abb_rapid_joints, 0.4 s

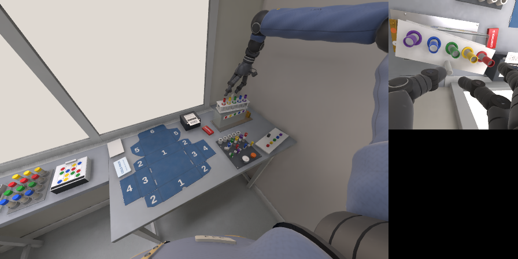R joints 117 45 -119 82 -75 29 15, 874 -391 247, 2 21 -98, -37 91 19, 52, tips 0 -22 177, 15 84 179, -15 19 178. Torso joints 749. Base. Camera 138 -19 667, 70 -10 -71, -14 -99 0
MoveAbsJ [116.8,45.1,-118.5,81.8,-75.5,28.5,14.6], vmax, fine, tool0;
g_MoveTo 51.5;
Set_thumb [0.0,-22.3,176.7];
Set_index [15.2,84.2,178.8];
Set_middle [-15.2,19.4,177.5];
Set_torso [749.1];
Set_base [0.0,0.0,0.0];

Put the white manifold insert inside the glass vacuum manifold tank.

MoveAbsJ [115.9,48.4,-116.0,84.6,-72.8,26.2,21.5], vmax, fine, tool0;
g_MoveTo 53.8;
Set_thumb [0.0,-22.2,176.7];
Set_index [15.2,88.5,178.4];
Set_middle [-15.2,19.0,177.1];
